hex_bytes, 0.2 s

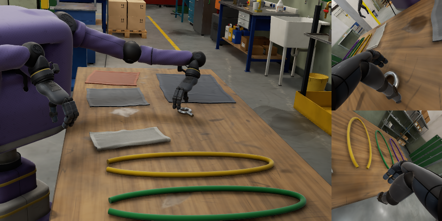R -273 438 1105, -1 100 -1, 82 0 -57, 37, tips 17 14 105, 26 67 107, 7 67 107. L 99 554 1670, 0 100 -2, 45 2 89, 83, tips 16 8 105, 26 -90 107, 7 -91 107. Camera 592, 2 33 94, 100 -6 0

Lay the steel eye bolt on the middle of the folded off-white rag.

8048058028008007FF8E78008008008008008008008008007777F58C47F07FB80917A8007E77FE80081D7F58008107F5
